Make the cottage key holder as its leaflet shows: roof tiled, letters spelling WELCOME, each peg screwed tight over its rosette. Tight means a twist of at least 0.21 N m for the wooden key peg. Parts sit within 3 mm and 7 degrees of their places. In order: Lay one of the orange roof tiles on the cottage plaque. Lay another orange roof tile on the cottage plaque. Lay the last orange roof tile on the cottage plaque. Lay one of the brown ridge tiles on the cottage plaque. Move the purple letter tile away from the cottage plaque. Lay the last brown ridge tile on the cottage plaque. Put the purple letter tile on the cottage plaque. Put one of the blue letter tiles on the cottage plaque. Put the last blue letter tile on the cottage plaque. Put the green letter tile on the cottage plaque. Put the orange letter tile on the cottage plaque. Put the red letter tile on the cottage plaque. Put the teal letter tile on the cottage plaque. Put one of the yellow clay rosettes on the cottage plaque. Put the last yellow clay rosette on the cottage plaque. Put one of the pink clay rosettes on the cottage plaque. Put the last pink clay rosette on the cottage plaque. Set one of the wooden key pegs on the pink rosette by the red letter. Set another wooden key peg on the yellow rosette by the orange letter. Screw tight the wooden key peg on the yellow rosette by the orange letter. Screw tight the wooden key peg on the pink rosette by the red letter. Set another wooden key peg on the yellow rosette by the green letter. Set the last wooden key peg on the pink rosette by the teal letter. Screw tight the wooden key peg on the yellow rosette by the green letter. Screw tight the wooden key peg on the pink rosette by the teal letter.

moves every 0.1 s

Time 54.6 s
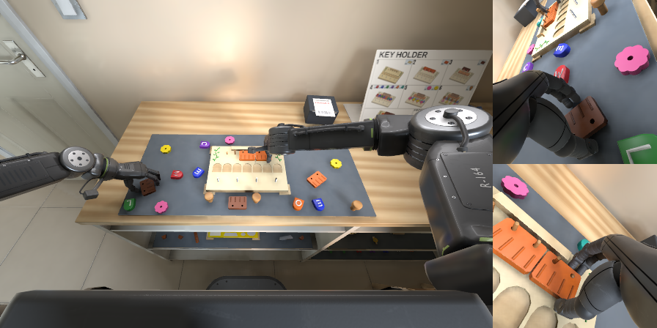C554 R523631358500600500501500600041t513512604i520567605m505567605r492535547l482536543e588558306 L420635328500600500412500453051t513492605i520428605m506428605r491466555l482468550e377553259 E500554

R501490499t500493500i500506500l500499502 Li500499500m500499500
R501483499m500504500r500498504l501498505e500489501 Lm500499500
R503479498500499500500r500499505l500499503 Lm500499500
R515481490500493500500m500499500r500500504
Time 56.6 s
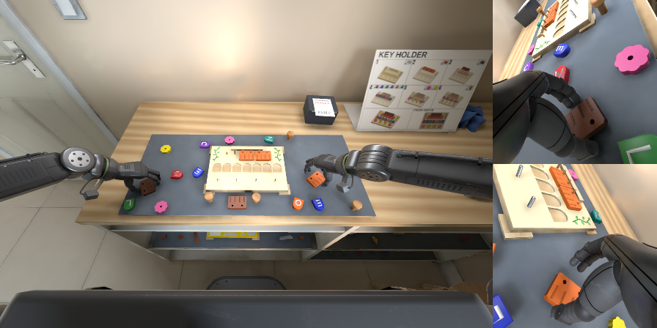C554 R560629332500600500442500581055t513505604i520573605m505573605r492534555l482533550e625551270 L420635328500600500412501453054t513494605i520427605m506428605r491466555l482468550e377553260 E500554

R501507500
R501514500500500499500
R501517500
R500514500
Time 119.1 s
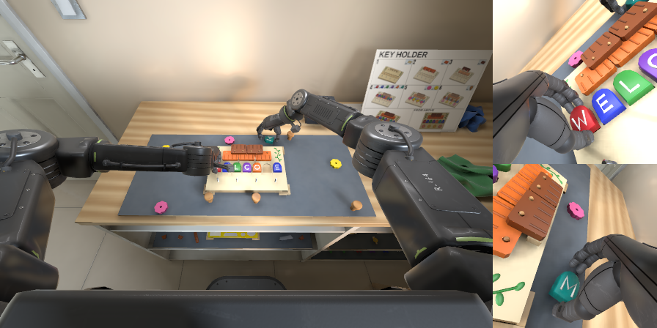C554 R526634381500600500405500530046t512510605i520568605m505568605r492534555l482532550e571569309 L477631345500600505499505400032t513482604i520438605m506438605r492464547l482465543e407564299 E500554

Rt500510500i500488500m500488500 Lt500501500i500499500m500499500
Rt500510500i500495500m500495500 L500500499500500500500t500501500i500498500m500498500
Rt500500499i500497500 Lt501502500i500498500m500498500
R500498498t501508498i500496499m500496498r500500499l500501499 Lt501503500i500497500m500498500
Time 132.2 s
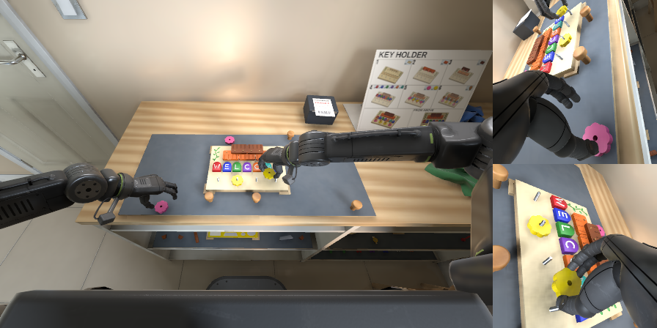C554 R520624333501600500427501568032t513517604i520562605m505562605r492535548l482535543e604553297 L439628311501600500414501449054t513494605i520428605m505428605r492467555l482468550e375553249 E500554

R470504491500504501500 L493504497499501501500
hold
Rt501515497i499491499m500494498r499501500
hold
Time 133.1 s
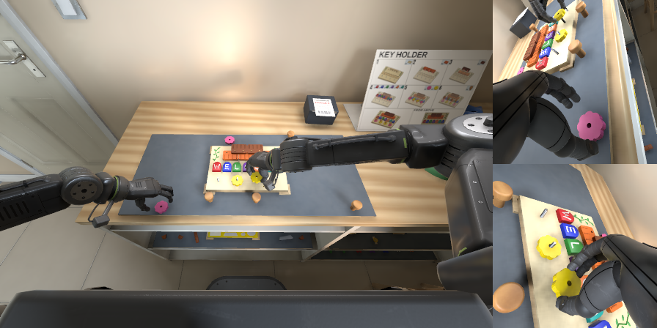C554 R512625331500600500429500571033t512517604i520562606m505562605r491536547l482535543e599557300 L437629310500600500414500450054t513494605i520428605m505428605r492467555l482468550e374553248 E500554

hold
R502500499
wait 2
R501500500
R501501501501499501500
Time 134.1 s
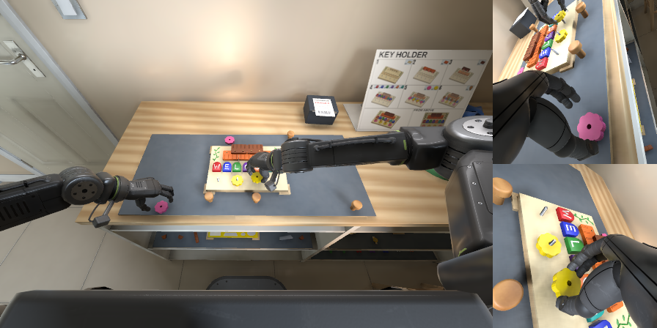C554 R512626331500600501429499570033t512517604i520562606m505562605r491536547l482535543e599558300 L437629310500600500414500450054t513494605i520428605m505428605r492467555l482468550e374553248 E500554

R500506499
R501506499
R501506499
R501506499
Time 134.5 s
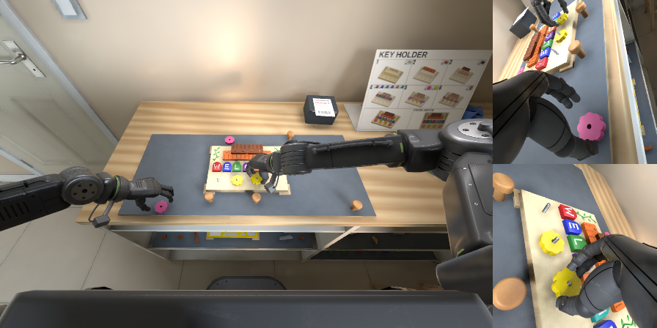C554 R512628331500600501429499570033t512517604i520562606m505562605r491536547l482535543e599559300 L437629310500600500414500450054t513494605i520428605m505428605r492467555l482468550e374553248 E500554

R501506499
R501506499
R501505499e497499502
Re497498502
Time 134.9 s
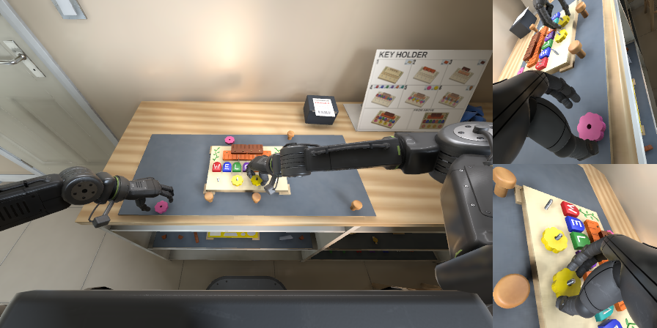C554 R512630331500600500429499570033t512517604i520562606m505562605r491536547l482535543e599561300 L437629310500600500414500450054t513494605i520428605m505428605r492467555l482468550e374553248 E500554

hold
hold
hold
R501500499500499500500t500512498i500493499m500496499 L501499499501496500500
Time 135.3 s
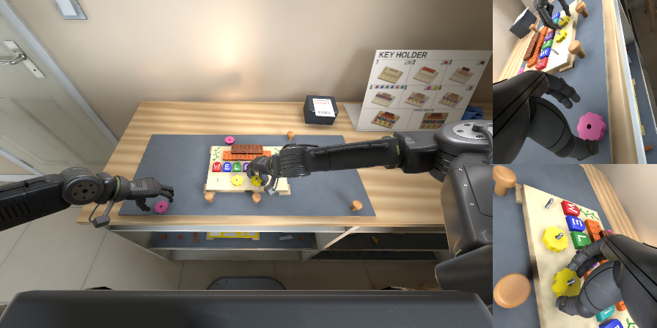C554 R512631331500600501429499570033t512517604i520562606m505562605r491536547l482535543e598560300 L437629310500600500414500450054t513494605i520428605m505428605r492467555l482468550e374553249 E500554

R500500499499498499500t500504500i500498500m500498500 L501499499501491500500
R501500499499499499500t500499500i500501500m500501500 L500498499501484500500
Rt500499500i499501500m500501500 L499498499500479500500
R501500499500501500500t500499500i500502500m500502500 L499499499500480500500
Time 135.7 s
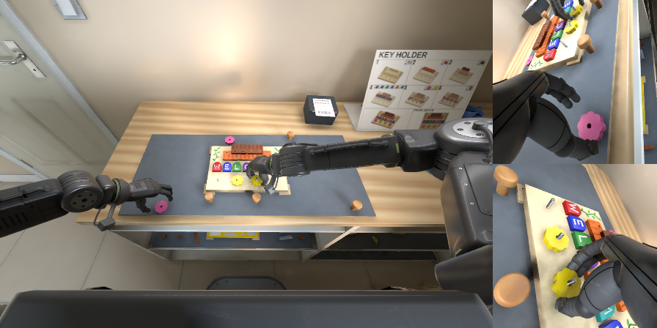C554 R512631331500600500428501569036t512515605i520563606m505563605r491536547l482535543e598559301 L437629310500600500422500438054t513494605i520428605m505428605r492467555l482468550e374553246 E500554

Rt500498500i500503500m500502500 L500499499500483500500
R501496500t500494500i500506500m500506500r500499501l500500501
R500491500t500495500i500506500m500505500r500500503l500500502
R500483499t500497500m500503500r500498505l501498504 L500499499500498500500
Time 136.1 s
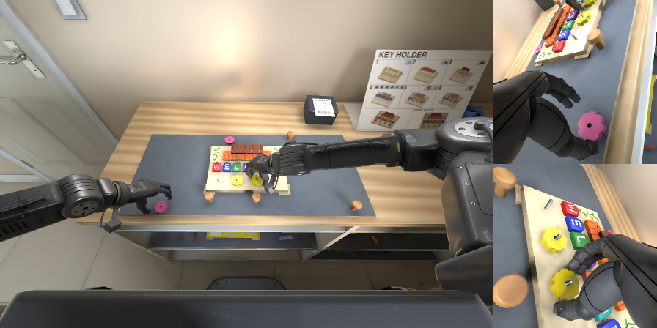C554 R512629331500600500429500570046t512510605i520569606m505569605r491536549l481535544e598559301 L437629310500600500432500427054t513494605i520428605m505428605r492467555l482468550e374553245 E500554

R502478500i500501500r500499503l500499503
R509476509500499500500i500499500r501498503l501498503
R520479521500497500500r501499503l501499502
R533485538500495500500l501499502
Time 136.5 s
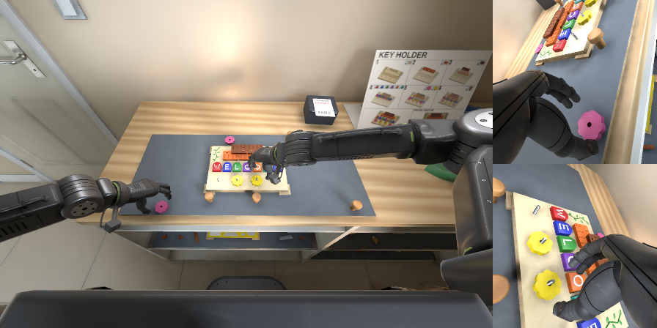C554 R514623334501600500428501569047t512509605i520569606m505569605r492534553l482533548e600554300 L437629310501600500432500427054t513494605i520428605m505428605r492467555l482468550e374553245 E500554

R545491552500493500500r500500502
R553495561500492500500l500500501
R556496564501492501500l500500501
R556496565501492501500
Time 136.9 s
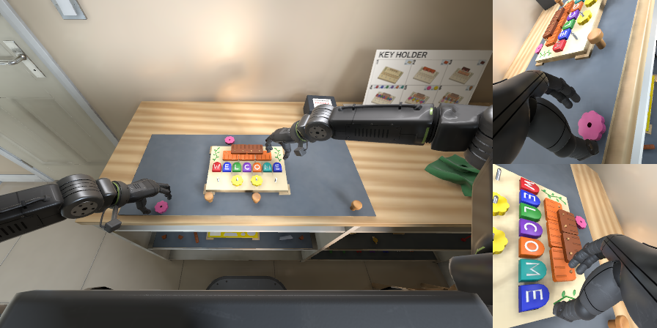C554 R532621354501600499422501562047t512509605i520569606m505569605r492534555l482532550e603548297 L437629310501600500432500427054t513494605i520428605m505428605r492467555l482468550e374553245 E500554

R556498565501492500500
R555499565501491500500r500500501
R554500562501491500500
R546500553501492500500
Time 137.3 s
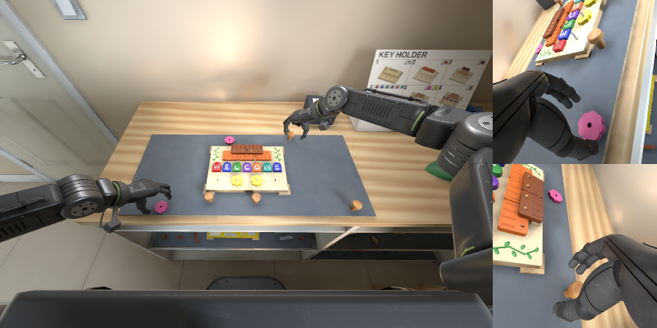C554 R550621376500600499416501554047t512509605i520569606m505569605r492533556l482532550e600556299 L437629310500600500432500427054t513494605i520428605m505428605r492467555l482468550e374553244 E500554

R536501540501494500500
R522501523501496500500 L501500499
hold
hold
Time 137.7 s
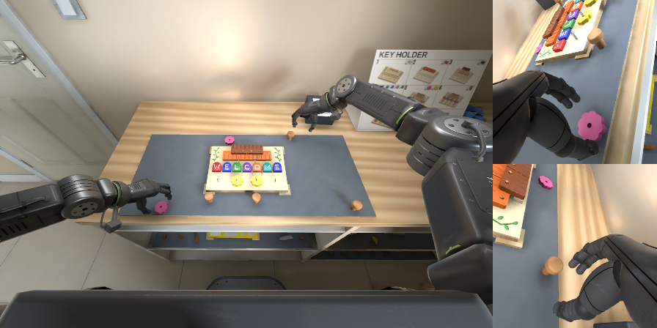C554 R557621384500600500414500551047t512509605i520569606m505569605r492534556l482532550e592561303 L437629310501600500432500427054t513494605i520428605m505428605r492467555l482468550e374553244 E500554

hold
R500499499
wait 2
L500507499
L499514498501500501500
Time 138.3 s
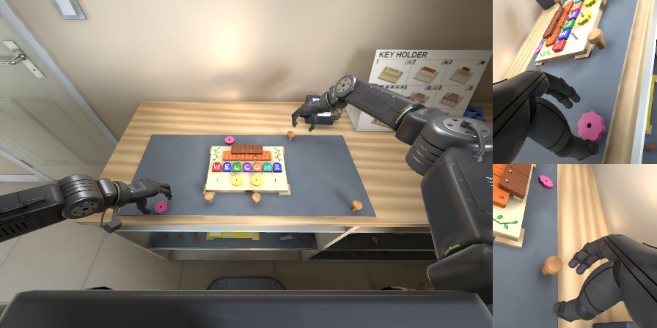C554 R557621384500600500414500551047t512509605i520569606m505569605r492534556l482532550e592561304 L437629310500600500432500427054t513494605i520428605m505428605r492467555l482468550e374553245 E500554

L499517498
L500514498
hold
L501503499
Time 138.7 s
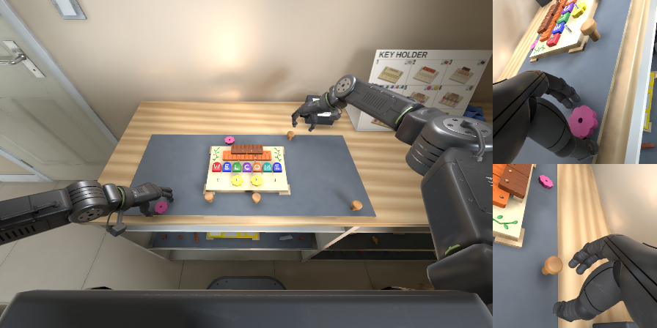C554 R557621384500600500414500551047t512509605i520569606m505569605r492534556l482532550e592561304 L437634309500600501432500427054t513494605i520428605m505428605r492467555l482468550e374554247 E500554

hold
hold
L500500500499500500500t500498500i500502500m500503500
Lt500492500i500508500m500508500
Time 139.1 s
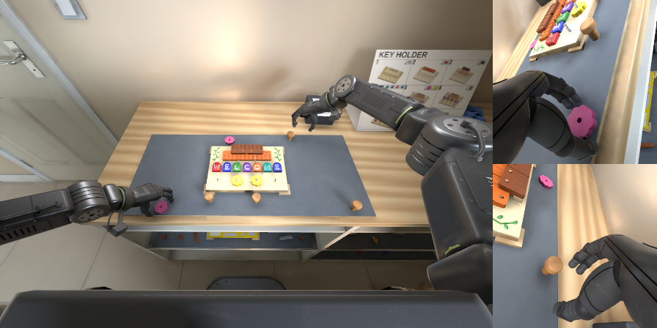C554 R557621384500600500414500551047t512509605i520569606m505569605r492534556l482532550e592561304 L437635309500600500432500427053t513494605i520428605m505428605r492467555l482468550e374554247 E500554

Lt500488500i500512500m500512500
L500499499t500489500i500512500m500511500
L500499499t500495500i500506500m500505500
Li500502499m500501499
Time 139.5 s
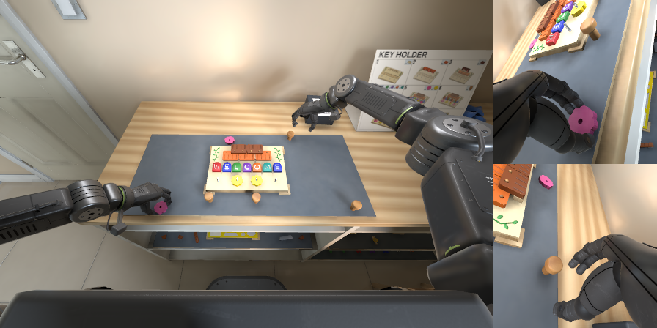C554 R557621384500600500414500551047t512509605i520569606m505569605r492534556l482532550e592561304 L436635310500600500432500427035t513486605i520439606m505438606r492467555l482468550e374554248 E500554

L500497499t501488497i499505498m500504498r500499498l500499499
L502493500t502479495i499509498m500508497r500500497l500500498
L511485505t502478494i499511498m500510497l501500498
L523478511t501478494i498513497m500512496r500500498l501500498
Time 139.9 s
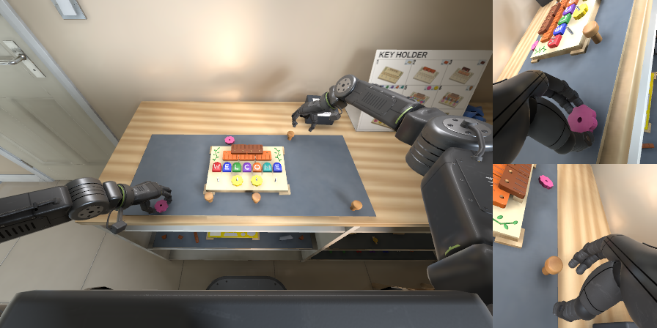C554 R557621384500600500414500551047t512509605i520569606m505569605r492534556l482532550e592561304 L438632310500600500432500427032t513483604i521439605m505438605r492467553l483467548e374554248 E500554

L540473520500501500500r500500498l501500498
L553472527i498513497m500512497r500500498l500500498
L562478531500502500500t502478494r500500498l500500498
L566486532501502500500
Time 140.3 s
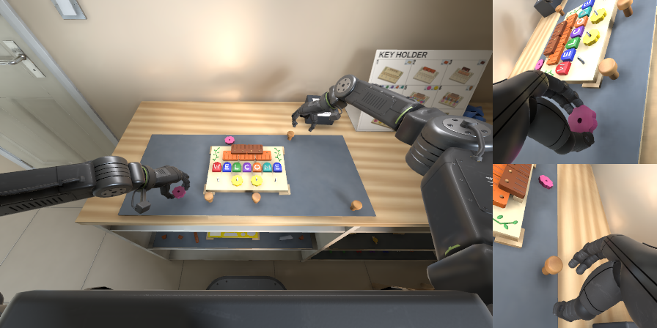C554 R557621384501600500414500551047t512509605i520569606m505569605r492534556l482532550e592561304 L454624319499600499431499428032t513484604i520439605m505439605r492467550l482467545e378553263 E500554

L567494532501502499500r500500498l500499498
L566498531501502499500
L557501527
L545504521r500499499l500499499
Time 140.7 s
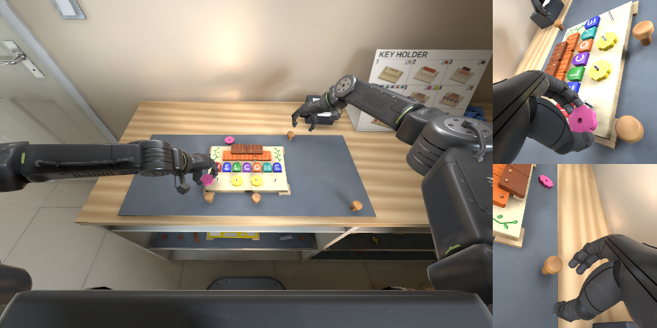C554 R557621384500600500414500551047t512509605i520569606m505569605r492534556l482532550e592561303 L474624329500600499430499429032t513484604i520439605m505439605r492467549l482466544e390555285 E500554

L528504513501501499500
hold
hold
Lr499499499l500499500
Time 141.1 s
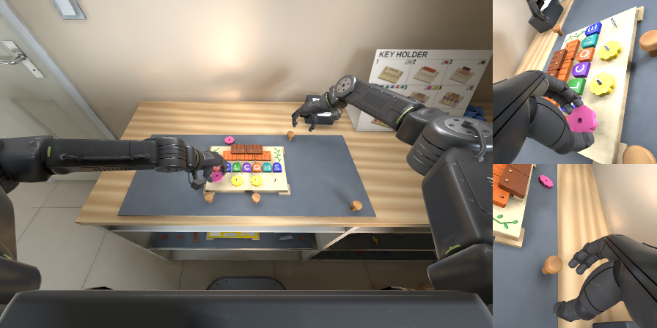C554 R557621384500600500414500551047t512509605i520569606m505569605r492534556l482532550e592561303 L480625331500600500429500430032t513484604i520439605m505439605r492466548l482465543e395557291 E500554

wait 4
L499500499
hold
hold
hold
L500501498500501501500
L500502497
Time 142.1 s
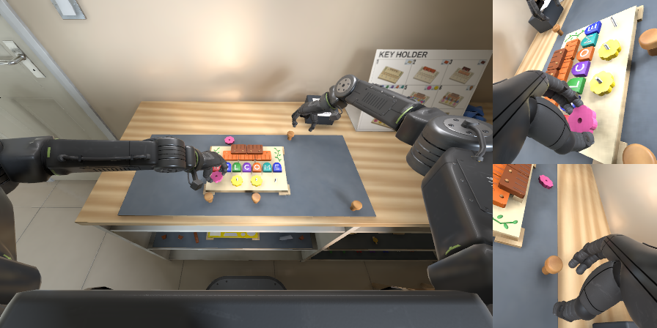C554 R557621384500600500414500551047t512509605i520569606m505569605r492534556l482532550e592561303 L479625331500600500429500430032t513484604i520439605m505439605r491465547l482465543e395557291 E500554

L500504497
L500505498
L500506499
L500508499
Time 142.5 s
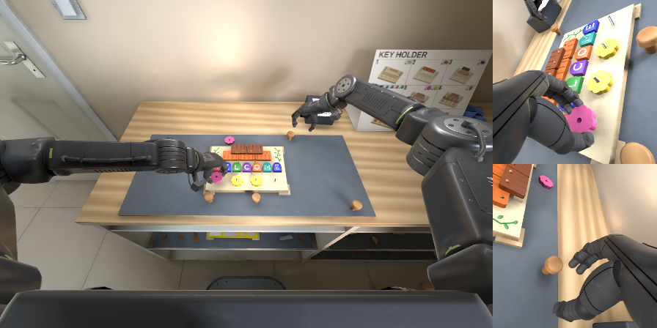C554 R557621384500600500414500551047t512509605i520569606m505569605r492534556l482532550e592561304 L479626331500600500428500430032t513484604i520440605m505439605r491465547l482465543e396557291 E500554

L500499499
hold
hold
hold
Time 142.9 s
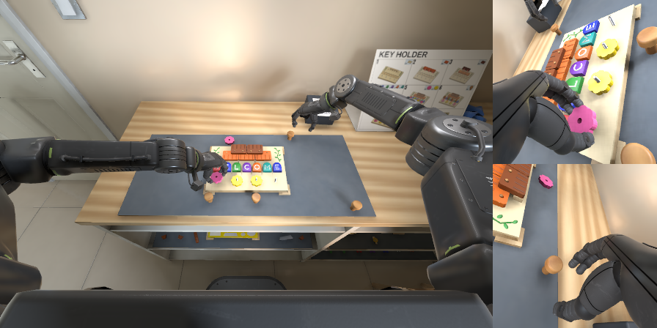C554 R557621384500600500414500550047t512509605i520569606m505569605r492534556l482532550e592561303 L479626331500600500428499430032t513484604i520440605m505440605r491465547l482465543e396557291 E500554

hold
hold
hold
L501499499501499500500
L501500499
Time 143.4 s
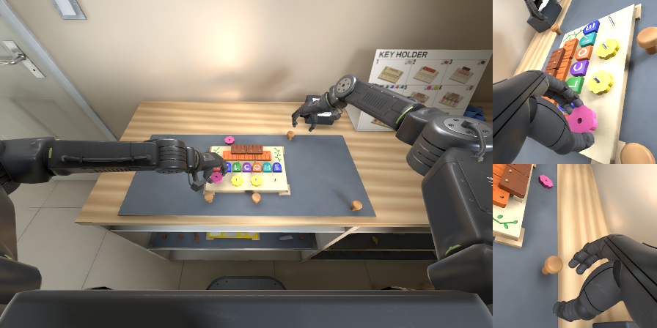C554 R557621384500600500414500551047t512509605i520569606m505569605r492534556l482532550e592561303 L479626331499600500429500430032t513484604i520440605m505440605r491465547l482465543e396557291 E500554

L501502499
L501504499
L500506499500500499500
L500507499
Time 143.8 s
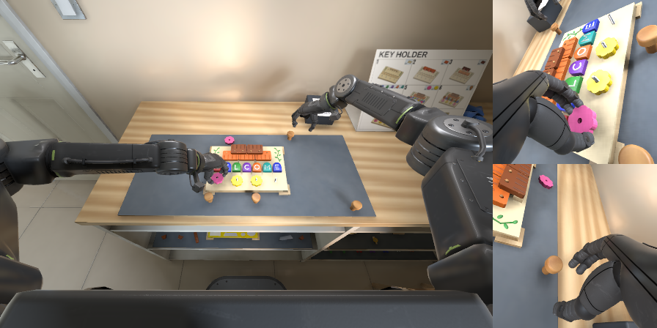C554 R557621384500600500414500550047t512509605i520569606m505569605r492534556l482532550e592561303 L480627331500600500429500430032t513484604i520440605m505440605r491465547l482465543e396558291 E500554

L500507499
L500506499
L500506499
L500506499
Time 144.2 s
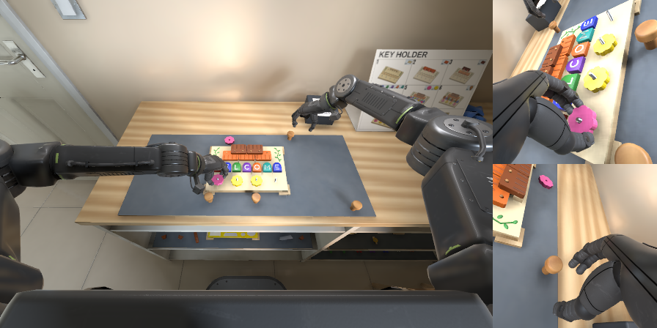C554 R557621384500600500414500551047t512509605i520569606m505569605r492534556l482532550e592561303 L480629331500600500429500430032t513484604i520440605m505440605r491465547l482465543e396560291 E500554

L500506499
L500505499
hold
hold
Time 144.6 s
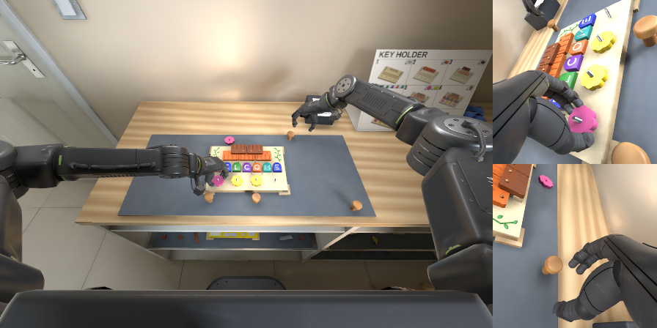C554 R557621384500600500414500551047t512509605i520569606m505569605r492534556l482532550e592561303 L480631331500600500429501430032t513484604i520440605m505440605r491465547l482465543e396561291 E500554

L500501499
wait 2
L500501499500499501500t502487498i499507499m500506498r500499500
L500501499500498501500t500499500i500501500m500501500r500500499
L500501499500499500500t500501500i500499500m500499500r500501500
L500501499500501500500t500501500i500498500m500498500r500501500
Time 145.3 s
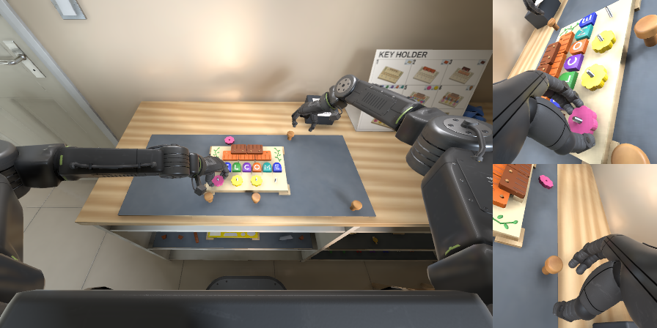C554 R557621384500600500414500551047t512509605i520569606m505569605r492534556l482532550e592561304 L480631331500600500430500429035t513486605i520439605m505439605r491465547l482465543e396561291 E500554

Lt500501500i500497500m500497500
L499500499t500502500i500497500m500497500
L499497499t500507500i500491500m500491500r500500503l500501501
L499491499t500510500i499488500m500488500r500501503l500502504
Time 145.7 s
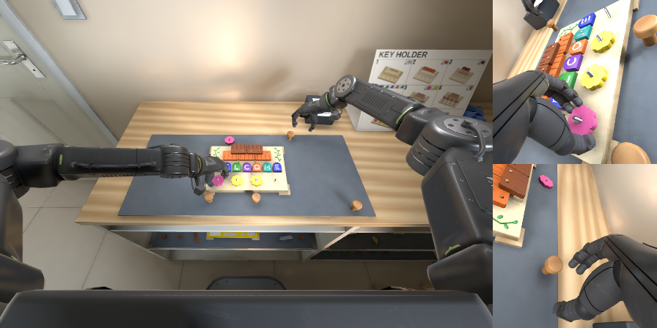C554 R557621384500600500414500550047t512509605i520569606m505569605r492534556l482532550e592561303 L480631331500600500429500430041t513489605i520435605m505435605r491466548l482465543e396561291 E500554

L500484499t500507500m501491500r500501506l500501503
L501478501t500502500i500497500m501497500l501501504
L502478512500503500500t500499500i500501500m500501500l501501503
L504481526500506500500r500500502e511481513
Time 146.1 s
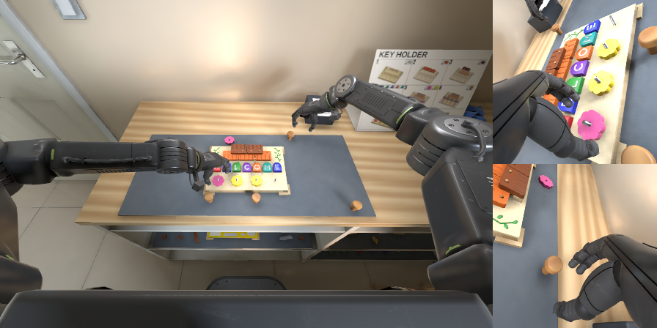C554 R557621384500600500414500550047t512509605i520569606m505569605r492534556l482532550e592561303 L480625332500600500429500430055t513494605i520427605m505427605r492467554l482467548e396558291 E500554

L506488547499511500500m500501500e523480523
L508493562500514500500l500500501e531482528
L509496570500515500500r500499501l500500501
L508497571501515500500
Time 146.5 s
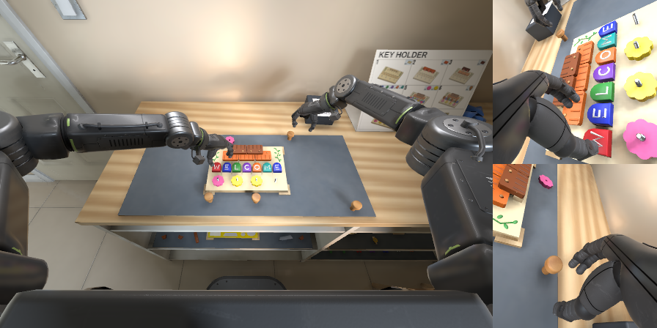C554 R557621384500600500414500551047t512509605i520569606m505569605r492534556l482532550e592561303 L482623349499600499419499441054t513494605i520428605m505427605r492467555l482467549e404552299 E500554

L509497573501516500500
L509499573501517499500
L509505563501515499500
L507512548501512499500
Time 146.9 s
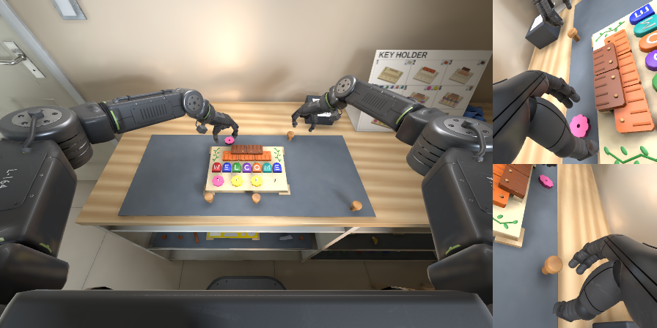C554 R557621384500600500414500551047t512509605i520569606m505569605r492534556l482532550e592561303 L485622373499600499410499456054t513494605i520428605m505427605r492466556l482467550e421559308 E500554

L504519527
L502522511
L500518502
L499510499501500500500
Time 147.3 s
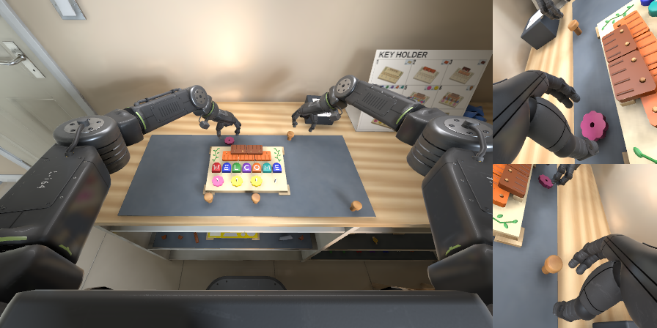C554 R557621384500600500414500551047t512509605i520569606m505569605r492534556l482532550e592561303 L486629381499600499408499462054t513494605i520428605m505427605r492466556l482467550e431566310 E500554

hold
hold
hold
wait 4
L500498497
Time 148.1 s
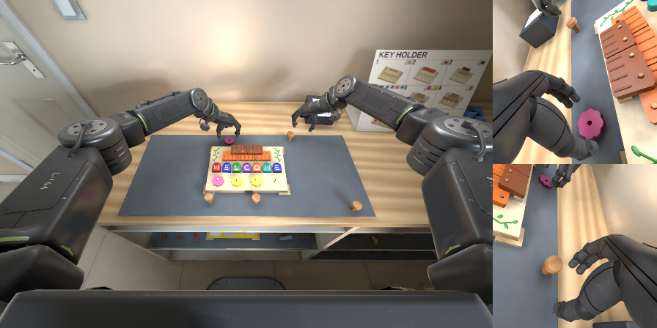C554 R557621384500600500414500550047t512509605i520569606m505569605r492534556l482532550e592561303 L486630381499600500408499462054t513494605i520428605m505427605r492466556l482467550e431567310 E500554

hold
hold
hold
hold
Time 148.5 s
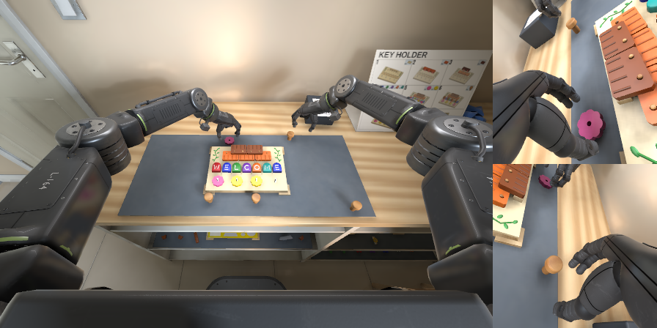C554 R557621384500600500414500550047t512509605i520569606m505569605r492534556l482532550e592561303 L486629380499600500408499462054t513494605i520428605m505427605r492466556l482467550e431567310 E500554

L500502498500488500500
L500505498500479499500e489491498
L500510497501479499500
L500513497
